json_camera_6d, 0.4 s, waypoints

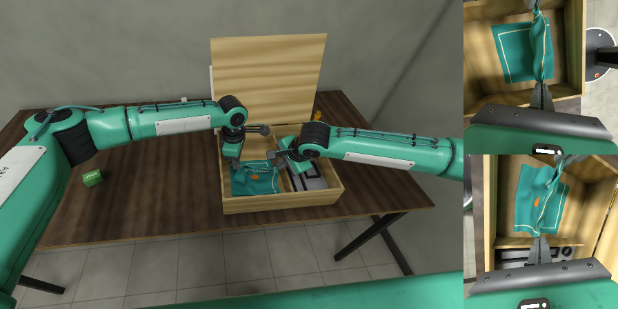R 167 36 711, -18 35 92, -42 -87 25, 2. L 16 35 706, 8 71 70, -23 70 -68, 2. Base. Head -6 49. Camera 688, 0 -66 -75
{"right": {"position": [0.167, 0.036, 0.711], "rotation": [-0.891, 0.340, -0.300, -0.418, -0.873, 0.252], "gripper": 0.002}, "left": {"position": [0.016, 0.035, 0.706], "rotation": [0.969, 0.108, -0.222, -0.233, 0.695, -0.680], "gripper": 0.002}, "base": [0.000, 0.000, 0.000], "head": [-0.099, 0.848]}

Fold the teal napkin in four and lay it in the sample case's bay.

{"right": {"position": [0.160, 0.024, 0.780], "rotation": [-0.798, 0.511, -0.320, -0.585, -0.785, 0.203], "gripper": 0.004}, "left": {"position": [0.011, 0.021, 0.775], "rotation": [0.906, 0.277, -0.320, -0.422, 0.644, -0.638], "gripper": 0.005}, "base": [0.000, 0.000, -0.001], "head": [-0.099, 0.848]}
